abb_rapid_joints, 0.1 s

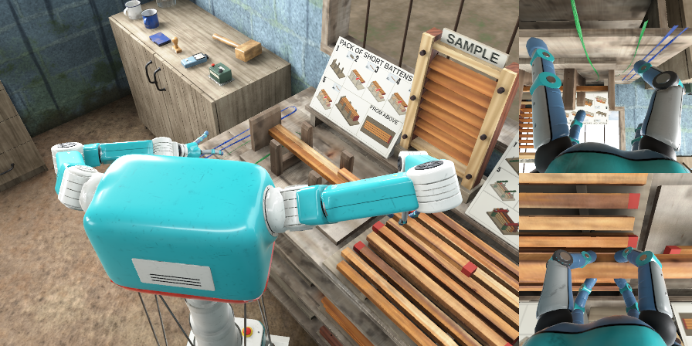R joints 39 123 -71 120 106 -53 5, 245 -562 994, 0 0 -100, 100 3 0, 41, tips 0 -26 122, 26 0 122, 0 28 122, -28 0 122. L joints 50 49 -68 112 31 -41 -2, 496 94 931, 56 -53 -64, 16 82 -54, 100, tips 0 57 123, 90 0 114, 0 -57 123, -90 0 114. Torso joints 513. Base. Camera -686 -356 2093, 69 16 -71, 16 -98 -6
T_ROB_R: MoveAbsJ [39.3,122.6,-71.2,119.8,105.5,-53.2,4.5], vmax, fine, tool0;
T_ROB_R: g_MoveTo 40.6;
T_ROB_R: Set_thumb [0.0,-26.0,121.5];
T_ROB_R: Set_index [25.7,0.0,121.7];
T_ROB_R: Set_middle [0.0,28.0,122.0];
T_ROB_R: Set_ring [-28.2,0.0,121.7];
T_ROB_L: MoveAbsJ [49.8,49.1,-68.2,111.6,31.1,-41.0,-1.8], vmax, fine, tool0;
T_ROB_L: g_MoveTo 100.2;
T_ROB_L: Set_thumb [0.0,57.0,122.9];
T_ROB_L: Set_index [90.0,0.0,113.8];
T_ROB_L: Set_middle [0.0,-56.6,123.2];
T_ROB_L: Set_ring [-89.6,0.0,114.2];
Set_torso [512.9];
Set_base [0.0,0.0,0.0];

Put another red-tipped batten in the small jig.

T_ROB_R: MoveAbsJ [42.0,116.2,-63.3,122.0,102.0,-61.5,16.4], vmax, fine, tool0;
T_ROB_R: g_MoveTo 25.8;
T_ROB_R: Set_thumb [0.0,-18.1,118.5];
T_ROB_R: Set_index [11.7,-2.0,116.7];
T_ROB_R: Set_middle [3.0,12.0,116.0];
T_ROB_R: Set_ring [-15.3,-2.0,117.7];
T_ROB_L: MoveAbsJ [49.8,49.2,-68.2,111.6,31.1,-41.0,-1.8], vmax, fine, tool0;
T_ROB_L: g_MoveTo 99.8;
T_ROB_L: Set_thumb [0.0,56.5,122.7];
T_ROB_L: Set_index [94.0,0.0,110.2];
T_ROB_L: Set_middle [0.0,-56.3,123.0];
T_ROB_L: Set_ring [-93.2,0.0,111.3];
